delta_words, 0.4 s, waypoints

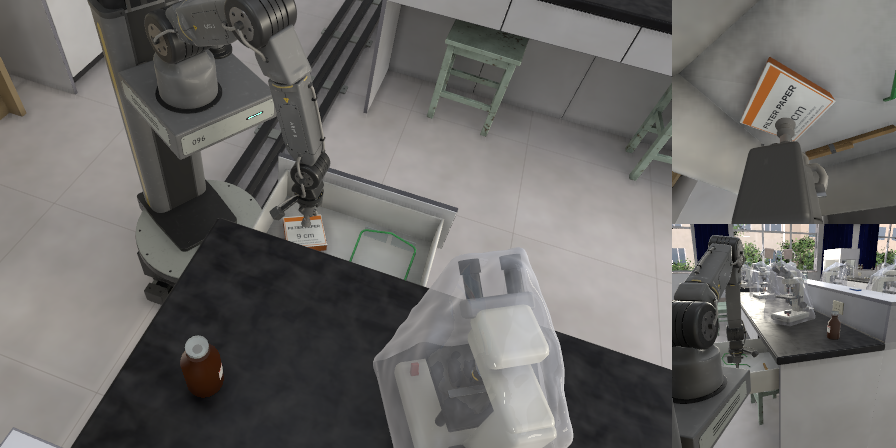R 24 1042 822, 0 100 0, 81 0 -59, 0. Camera 1094, 7 78 62, 100 -9 0

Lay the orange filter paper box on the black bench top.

R down 26 tipaway 0
